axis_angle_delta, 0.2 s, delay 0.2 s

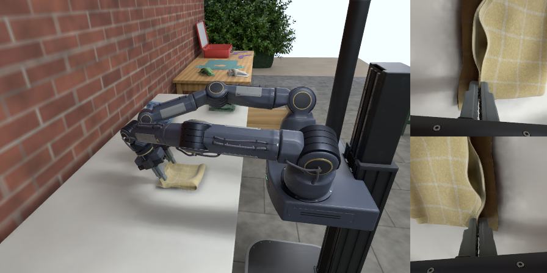R 585 -70 826, -42 1 -91, 91 2 -42, 2. L 581 59 828, -42 -3 -91, -91 -2 42, 2. Base. Camera 231 878 1457, 18 -87 -46, -98 -19 -3

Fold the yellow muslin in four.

right position: 0.1 0.0 0.0; gripper: 2.0
left position: -0.1 0.0 0.1; gripper: 2.0
base: 0.0 0.0 0.0
